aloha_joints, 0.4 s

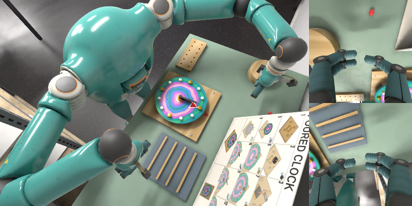R joints 103 87 -51 128 -70 99 -21, 387 -238 975, 1 1 -100, -1 -100 -1, 20, tips 0 -19 129, 12 18 131, -12 17 130. L joints 96 70 -51 92 -89 103 -41, 548 274 920, -1 0 -100, 9 -100 0, 16, tips 0 17 129, 12 -16 131, -12 -16 131. Torso joints 387. Base. Camera 531 -219 1594, -35 25 -90, 74 67 -10
[1.671, 1.221, -0.895, 1.613, -1.556, 1.799, -0.707, 0.12, 0.000, 0.017, 0.129, 0.012, -0.016, 0.131, -0.012, -0.016, 0.131, 1.789, 1.521, -0.886, 2.237, -1.218, 1.725, -0.361, 0.16, 0.000, -0.019, 0.129, 0.012, 0.018, 0.131, -0.012, 0.017, 0.130, 0.387, 0.000, 0.000, 0.000]

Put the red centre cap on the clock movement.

[1.763, 0.966, -0.985, 1.093, -1.721, 1.727, -0.924, 0.12, 0.000, 0.017, 0.129, 0.012, -0.016, 0.131, -0.012, -0.016, 0.131, 1.789, 1.523, -0.885, 2.238, -1.217, 1.724, -0.362, 0.16, 0.000, -0.020, 0.130, 0.012, 0.018, 0.131, -0.012, 0.017, 0.130, 0.387, 0.000, 0.000, 0.000]
